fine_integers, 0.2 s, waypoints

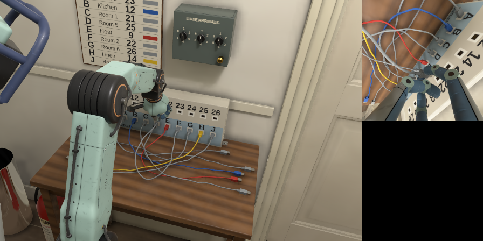R 557 4 153, 47 2 -88, 88 4 47, 19, tips 0 26 111, 13 3 143, -13 3 143. Base. Camera -409 -289 843, 80 17 -57, 24 -97 6
55675,359,15348,19072,19987,4941,1871,0,2579,11130,1276,312,14327,-1273,326,14330,0,0,0

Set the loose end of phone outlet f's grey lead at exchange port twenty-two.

58729,-884,14752,19466,19384,4813,361,0,2571,11135,-202,176,13583,184,178,13585,12,1,0
